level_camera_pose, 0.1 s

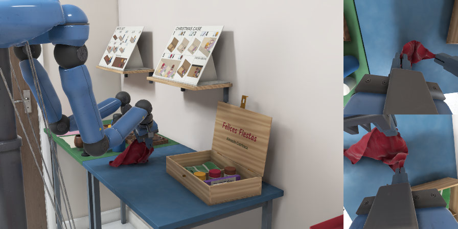R -113 551 1852, 7 89 45, 88 -27 40, 2. L -164 552 1952, 34 94 9, 28 -1 -96, 8. Base. Camera 662, 0 21 98, 100 1 0
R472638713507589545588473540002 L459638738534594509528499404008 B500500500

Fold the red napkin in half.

R477627714519589540584464540006 L462627741539591515533501406004
